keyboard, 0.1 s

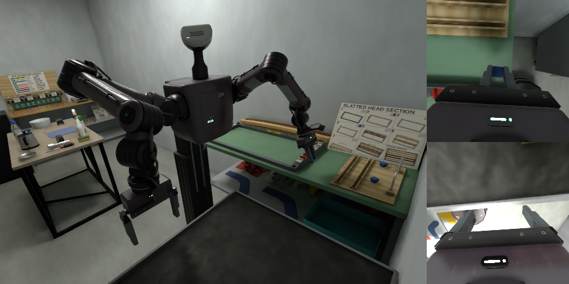R -183 399 409, 0 100 0, -73 0 -69, 110. L 452 544 937, 26 92 -28, -75 1 -66, 24. Base. Camera 1441, -4 40 91, 100 9 0

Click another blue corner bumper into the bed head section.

L> a19 w11 x24
